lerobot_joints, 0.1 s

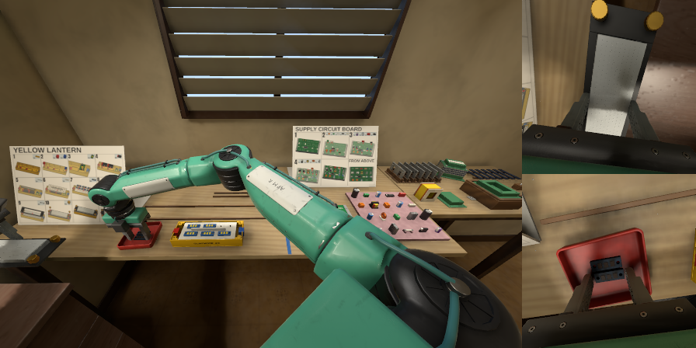R joints 92 1 -105 59 99 -78 93, 692 55 19, 0 0 -100, -59 -81 0, 49. L joints 90 36 -83 62 -93 96 80, 750 328 127, 0 -1 -100, -81 59 -1, 57. Torso joints 508. Base. Camera 127 -52 547, 66 -50 -56, -61 -80 0
{"right_j1.pos": 91.6, "right_j2.pos": 0.9, "right_j3.pos": -105.1, "right_j4.pos": 58.7, "right_j5.pos": 98.9, "right_j6.pos": -77.9, "right_j7.pos": 93.1, "right_grip.pos": 45, "left_j1.pos": 90.0, "left_j2.pos": 36.3, "left_j3.pos": -83.0, "left_j4.pos": 62.4, "left_j5.pos": -93.2, "left_j6.pos": 95.6, "left_j7.pos": 80.0, "left_grip.pos": 52, "t1.pos": 508.2, "forward.pos": 0.0, "left.pos": 0.0, "turn_left.pos": 0.0}

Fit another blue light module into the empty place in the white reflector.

{"right_j1.pos": 92.3, "right_j2.pos": 1.2, "right_j3.pos": -104.7, "right_j4.pos": 59.3, "right_j5.pos": 99.1, "right_j6.pos": -78.5, "right_j7.pos": 93.4, "right_grip.pos": 45, "left_j1.pos": 90.1, "left_j2.pos": 36.3, "left_j3.pos": -83.0, "left_j4.pos": 62.5, "left_j5.pos": -93.2, "left_j6.pos": 95.7, "left_j7.pos": 80.0, "left_grip.pos": 48, "t1.pos": 508.3, "forward.pos": 0.0, "left.pos": 0.0, "turn_left.pos": 0.0}
